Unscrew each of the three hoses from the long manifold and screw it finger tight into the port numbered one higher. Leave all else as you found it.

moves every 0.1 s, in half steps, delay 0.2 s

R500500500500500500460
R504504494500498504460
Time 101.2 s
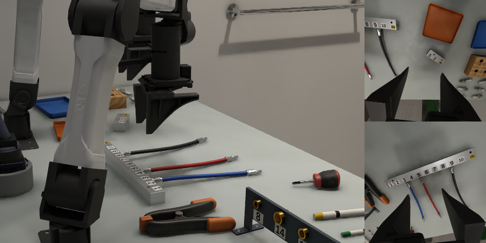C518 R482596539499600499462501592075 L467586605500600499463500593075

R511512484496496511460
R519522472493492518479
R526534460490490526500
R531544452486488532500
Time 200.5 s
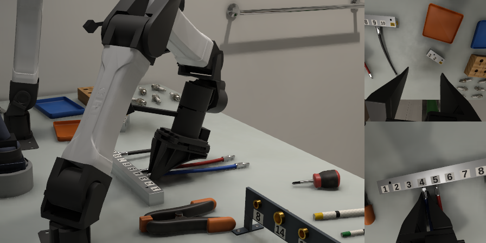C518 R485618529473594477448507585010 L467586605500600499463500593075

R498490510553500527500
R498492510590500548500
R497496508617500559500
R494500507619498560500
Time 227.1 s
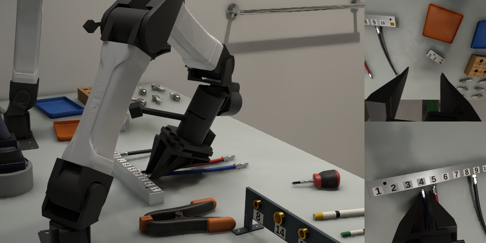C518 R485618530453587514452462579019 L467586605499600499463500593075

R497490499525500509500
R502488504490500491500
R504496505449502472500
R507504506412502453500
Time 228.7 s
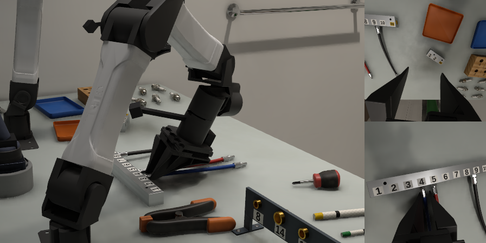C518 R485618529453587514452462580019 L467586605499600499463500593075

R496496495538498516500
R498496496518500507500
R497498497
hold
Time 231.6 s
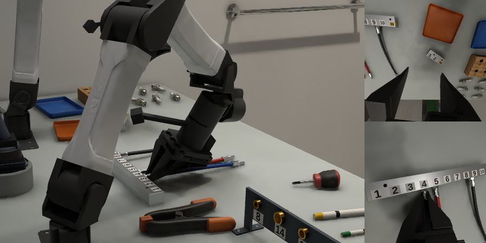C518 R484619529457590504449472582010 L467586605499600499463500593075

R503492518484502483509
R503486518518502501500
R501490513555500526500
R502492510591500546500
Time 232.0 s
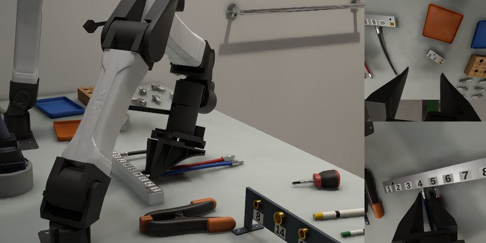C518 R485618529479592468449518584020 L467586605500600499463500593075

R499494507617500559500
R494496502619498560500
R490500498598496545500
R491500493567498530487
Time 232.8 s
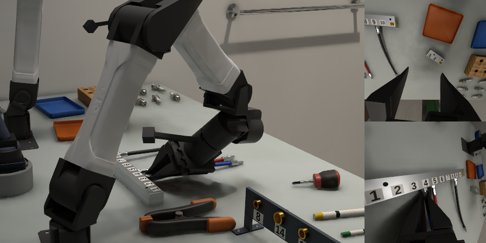C518 R484619529439568542461429559010 L467586605499600499463500593075

hold
hold
R500490500495498498500
R504486505483500492500
R509492507453502477500
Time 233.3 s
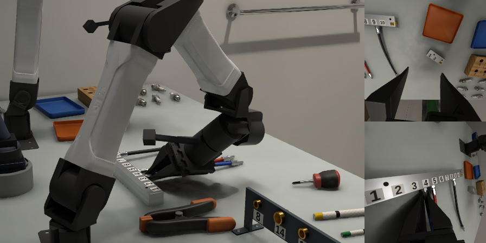C518 R484618529439567543462428558010 L467586605499600499463500593075

R513498510426502460500
R510502509405504447500
R510502509404506443500
R506502508426506455500
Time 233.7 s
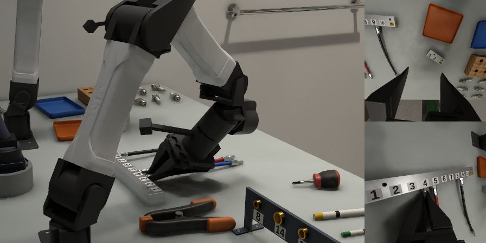C518 R484619529447581525454448572010 L467586605499600499463500593075

R507500510454506470510
R502494514486504487509
R502488514510502502500
R500492511542500521500
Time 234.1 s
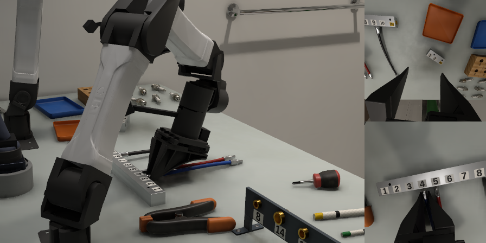C518 R485618528471594483448499585020 L467586605499600499463500593075

R500496511576500539500
R496496506603500552500
R490498502607498552500
R488498497585496540500
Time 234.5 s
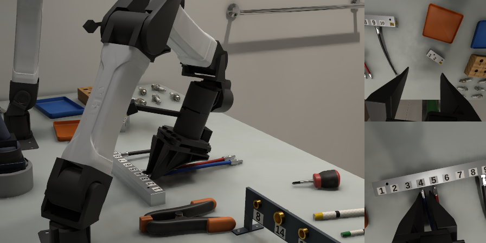C518 R485618529461592498449480584019 L467586605499600499463500593075

R491498495553498523487
R499490498521500508500
R501486502494500496500
R504490505460502478500
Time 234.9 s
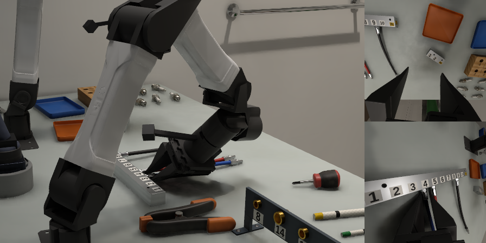C518 R484619529440570539460431561011 L467586605499600499463500593075

R508496508426504460500
R508498508405504447500
R508498508404506443500
R507498510426506455500
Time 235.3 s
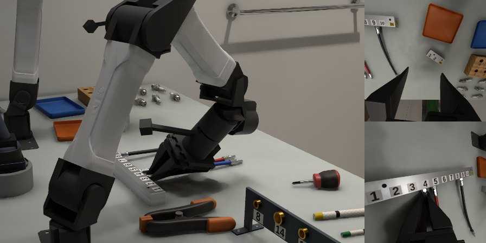C518 R484619529446581525454447572010 L467586605499600499463500593075

R506496513457506471510
R501492517486504488509
R501486517512504502500
R498490512544502522500
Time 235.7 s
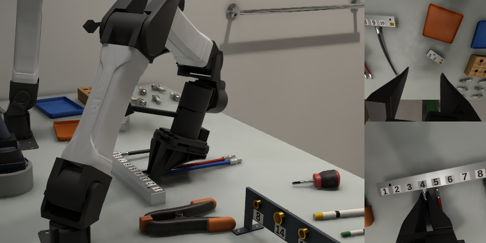C518 R485619528471594482447500585014 L467586605499600499463500593075

R499492509578500540500
R494496507601500552500
R490498502605498551500
R489500496582498539500
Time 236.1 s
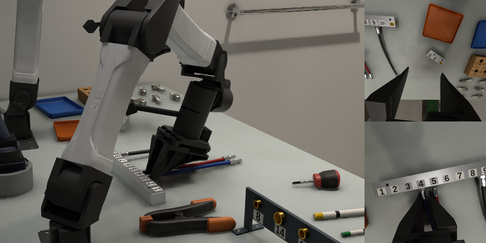C518 R485618529461592499449479584019 L467586605499600499463500593075

R493498494553498523487
R503488501523500508500
R504484505496500495500
R508488508461502480500
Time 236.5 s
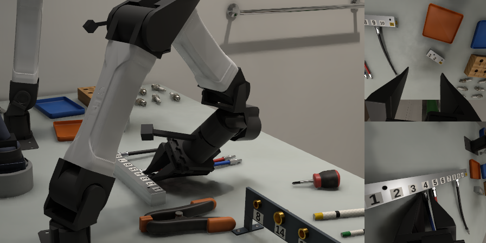C518 R484619529440570539460432561010 L467586605499600499463500593075

R508492509427504462500
R508496509405504447500
R506496508405506445500
R504498509427508457500
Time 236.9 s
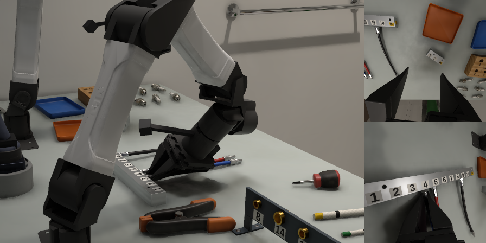C518 R484619529447581525454448572010 L467586605499600499463500593075

R502496510455506471510
R501492513484506487509
R502488510510504502500
R499492507543500523500
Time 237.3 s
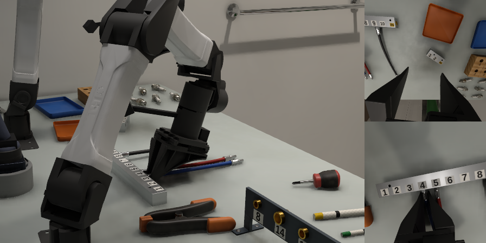C518 R485618529471594483447499585020 L467586605499600499463500593075

R499494507576500541500
R495494504598498551500
R491496499603498552500
R489498494583498541500
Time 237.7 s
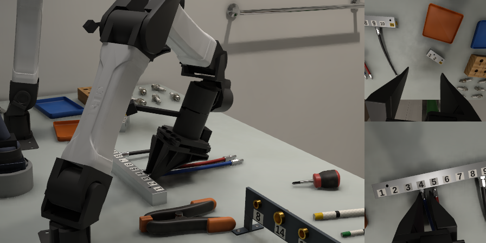C518 R485618529461592500449479584019 L467586605499600499463500593075

R491500493554498525487
R496496495531500511500
hold
hold
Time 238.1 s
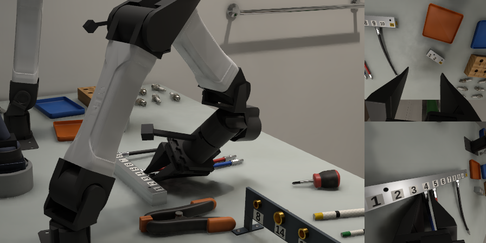C518 R483619529440570539460431561019 L467586605499600499463500593075

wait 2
R498490501500500500500
R500484504497500497500
R502484506485500491500
R504486505473502483500
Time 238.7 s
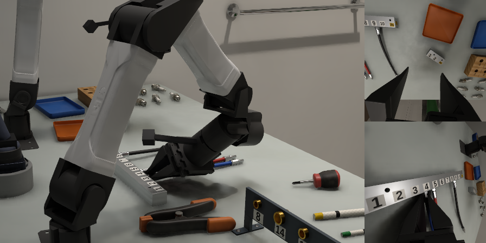C518 R483618529439567542461428558011 L467586605499600499463500593075

R503488507463502479500
R504490509462504477500
R500498500511500506500
hold
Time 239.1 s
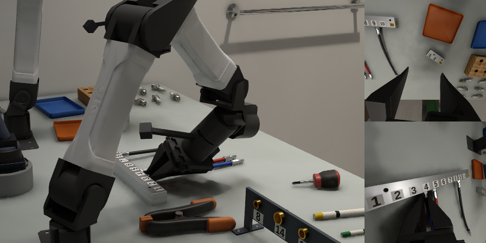C518 R483619529443575533457438566011 L467586605499600499463500593075

hold
hold
L500500500
hold
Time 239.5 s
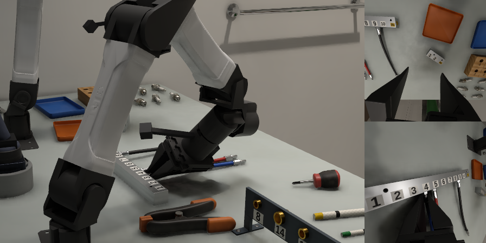C518 R484619530442573536457435563011 L467586605499600499463500593075

R494496496498502505500
R492490497493504503500
R492488497487506501500
R495490498481506497500
R497490499477504492500
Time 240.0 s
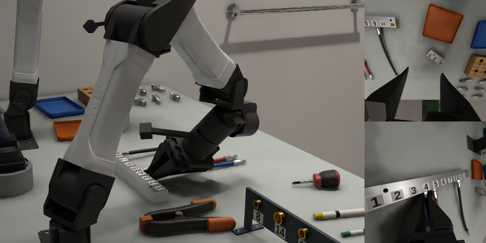C518 R483619530443574535457436564011 L467586605499600499463500593075

R498490501476504489500
R498492501474504490500
R498496501473506488500
R497498499470506487500
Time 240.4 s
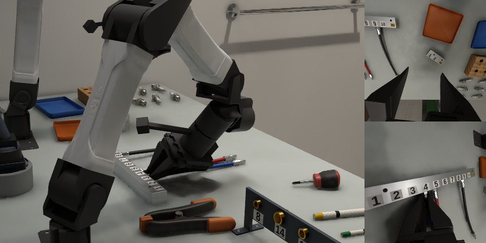C518 R483619529446579528455444570011 L467586605499600499463500593075

R498502496468506486500
R500502496468504486500
R499504494471504488500
R499508494476504491500
